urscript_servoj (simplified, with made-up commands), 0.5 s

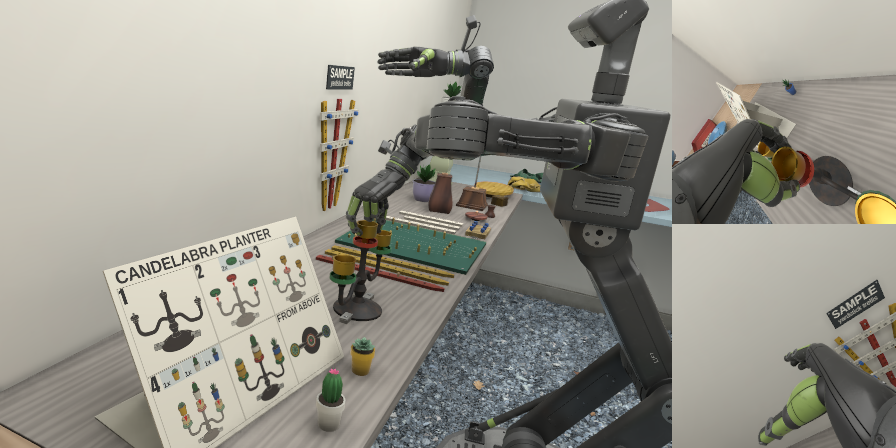R joints 68 34 -26 130 32 -89 115, 505 -123 570, 62 75 -23, 78 -61 13, 96, tips 15 -12 123, 21 106 124, 4 106 125, -13 107 122, -28 104 102. L joints 95 34 -104 111 59 -98 121, 485 168 204, -2 1 -100, -72 -70 0, 39, tips 14 -17 124, 24 -72 125, 6 -70 125, -10 -43 55, -22 -42 51. Torso joints 446. Base. Camera 296 1258 545, 22 -93 -29, -96 -26 9
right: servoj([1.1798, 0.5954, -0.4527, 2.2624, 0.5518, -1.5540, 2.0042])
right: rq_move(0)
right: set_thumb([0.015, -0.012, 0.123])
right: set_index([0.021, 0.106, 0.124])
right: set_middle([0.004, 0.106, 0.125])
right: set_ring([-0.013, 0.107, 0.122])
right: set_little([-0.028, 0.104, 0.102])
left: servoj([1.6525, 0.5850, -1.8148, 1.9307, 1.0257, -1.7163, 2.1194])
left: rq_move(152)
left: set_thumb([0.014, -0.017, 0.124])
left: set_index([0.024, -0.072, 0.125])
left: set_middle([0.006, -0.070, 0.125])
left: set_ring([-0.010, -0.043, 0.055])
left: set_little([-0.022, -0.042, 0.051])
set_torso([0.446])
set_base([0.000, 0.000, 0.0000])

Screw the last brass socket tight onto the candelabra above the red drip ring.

right: servoj([1.1788, 0.5955, -0.4530, 2.2601, 0.5514, -1.5519, 2.0032])
left: servoj([1.6697, 0.8798, -1.8439, 2.0540, 0.9246, -1.0914, 1.2280])
left: rq_move(193)
left: set_thumb([0.019, -0.045, 0.118])
left: set_index([0.023, -0.058, 0.123])
left: set_middle([0.006, -0.059, 0.121])
left: set_ring([-0.010, -0.044, 0.055])
set_base([0.000, 0.000, -0.0002])
